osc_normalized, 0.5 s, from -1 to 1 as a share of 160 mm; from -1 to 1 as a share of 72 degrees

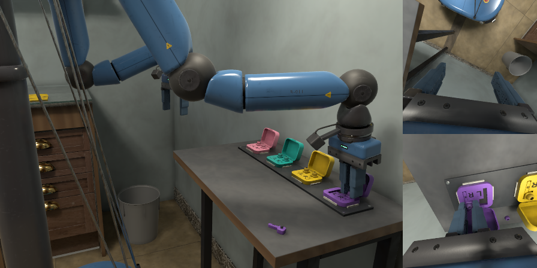R 512 -514 36, 14 -1 -99, 11 99 0, 14. L 400 136 96, 0 0 -100, -19 98 0, 94. Base. Camera -99 -914 358, 48 83 -29, 87 -50 1

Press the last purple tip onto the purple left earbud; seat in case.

[0.006, 0.013, 0.128, 0.000, 0.000, 0.000, 0.60, 0.000, 0.000, 0.000, 0.000, 0.000, 0.000, -1.00, 0.000, 0.000, 0.000]
